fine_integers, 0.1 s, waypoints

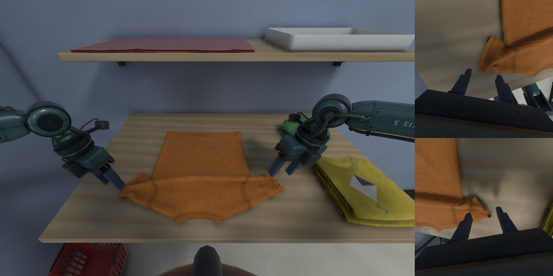R 428 -219 838, 3 22 -98, 26 -94 -20, 54. L 389 261 839, 1 -24 -97, -42 -88 21, 54. Base. Head 0 38. Camera 116 0 1205, 79 0 -62, 0 -100 0
42807,-21869,83778,-29018,-3730,-890,5385,38946,26091,83883,28411,-6271,834,5409,0,0,0,-15,6633

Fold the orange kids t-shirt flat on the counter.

44810,-19872,85778,-29400,-3062,-975,7048,38443,24091,85883,28829,-5715,690,7072,72,1,0,-15,6476
